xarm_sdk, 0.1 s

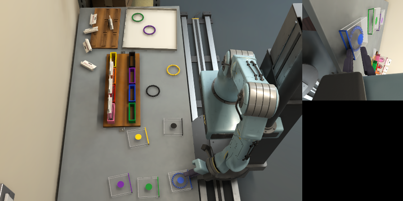R 276 391 17, 81 11 -57, 57 8 82, 18. Base. Camera 442 833 1281, -2 -53 -85, -100 3 0
arm.set_servo_cartesian([275.7, 391.0, 17.4, 124.9, 0.0, 98.0])
arm.set_gripper_position(212)
base.move(0.0, 0.0, 0.0)

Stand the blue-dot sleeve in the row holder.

arm.set_servo_cartesian([275.4, 391.0, 17.2, 124.9, 0.0, 98.1])
arm.set_gripper_position(0)
